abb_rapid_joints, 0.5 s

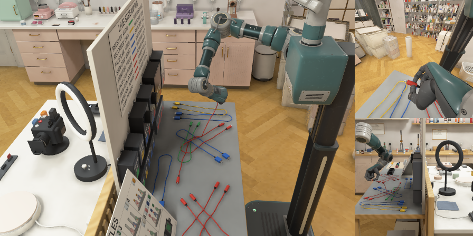R joints 100 23 -128 100 -65 100 74, 386 -176 149, 7 -58 -81, -99 -12 0, 1, tips 18 35 106, 19 56 109, 6 45 62, -10 43 55, -22 42 50. Torso joints 800. Base. Camera 427 1151 972, 10 -81 -58, -99 -10 -3
MoveAbsJ [99.6,22.8,-127.8,100.5,-64.8,100.3,73.7], vmax, fine, tool0;
g_MoveTo 0.7;
Set_thumb [18.1,34.9,106.4];
Set_index [18.6,56.3,108.6];
Set_middle [6.3,44.9,61.9];
Set_ring [-10.0,43.3,54.6];
Set_little [-22.0,42.0,49.9];
Set_torso [800.1];
Set_base [0.0,0.0,0.0];

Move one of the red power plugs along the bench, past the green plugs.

MoveAbsJ [94.3,32.1,-130.2,92.3,-60.9,95.5,77.4], vmax, fine, tool0;
g_MoveTo 0.0;
Set_thumb [19.1,47.6,99.4];
Set_index [21.4,42.7,99.7];
Set_middle [6.2,44.9,62.0];
Set_ring [-10.2,44.2,53.8];
Set_little [-21.5,41.9,49.9];
